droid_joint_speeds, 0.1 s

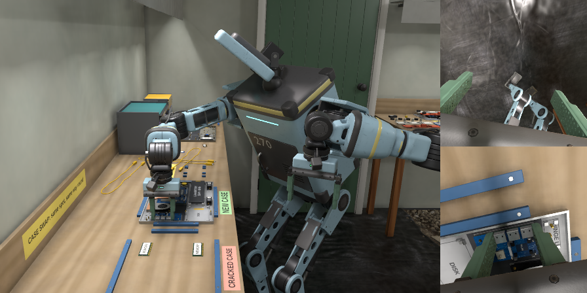R joints 111 3 -85 61 80 -89 3, 590 7 24, 0 1 -100, 82 -58 -1, 50. L joints 137 90 -92 135 -80 100 -106, 334 389 153, 0 0 -100, 47 -88 0, 110. Torso joints 363. Base. Camera 1128 1029 591, -57 -77 -28, -80 59 1

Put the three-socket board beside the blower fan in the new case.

[-0.02, 0.00, -0.01, -0.03, -0.01, 0.02, -0.02, 0.58, 0.00, -0.01, 0.00, -0.01, 0.00, 0.00, 0.00, 0.00, 0.000, 0.000, 0.000, 0.00]
